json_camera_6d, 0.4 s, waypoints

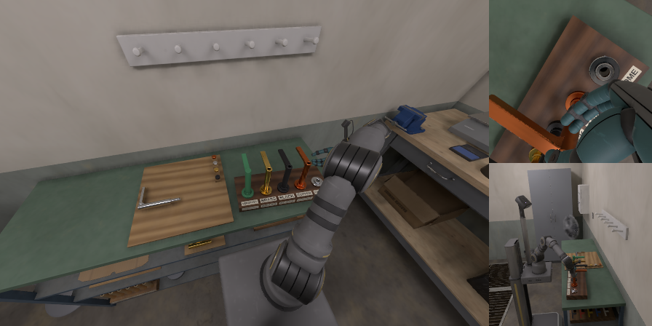R 291 -21 678, -94 15 31, 34 62 71, 30, tips 13 18 104, 17 60 105, 4 61 105. Base. Camera 688, 0 -68 -73
{"arm": {"position": [0.291, -0.021, 0.678], "rotation": [0.085, -0.770, 0.632, 0.336, 0.620, 0.709], "gripper": 0.030, "thumb": [0.013, 0.018, 0.104], "index": [0.017, 0.060, 0.105], "middle": [0.004, 0.061, 0.105]}, "base": [0.000, 0.000, 0.000]}

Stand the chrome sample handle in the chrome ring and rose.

{"arm": {"position": [0.139, -0.070, 0.658], "rotation": [0.037, -0.834, 0.550, 0.612, 0.454, 0.648], "gripper": 0.031, "thumb": [0.013, 0.018, 0.104], "index": [0.017, 0.060, 0.105], "middle": [0.004, 0.061, 0.105]}, "base": [0.000, 0.000, 0.000]}
